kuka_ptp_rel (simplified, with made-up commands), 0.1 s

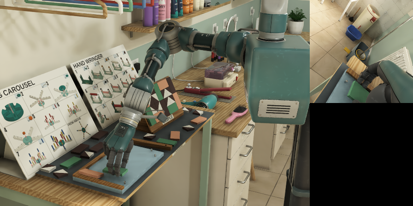R joints 92 32 -119 108 62 -27 20, 480 38 944, 9 -2 -100, 34 94 2, 32, tips 14 26 124, 23 73 125, 6 72 126, -10 43 56, -22 42 51. Torso joints 788. Base. Camera 245 1249 1609, 10 -93 -34, -99 -11 1

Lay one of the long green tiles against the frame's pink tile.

PTP_REL {A1 -1.62, A2 0.08, A3 0.68, A4 -0.35, A5 -2.70, A6 -0.46, A7 1.45}
GRIP(16.9)
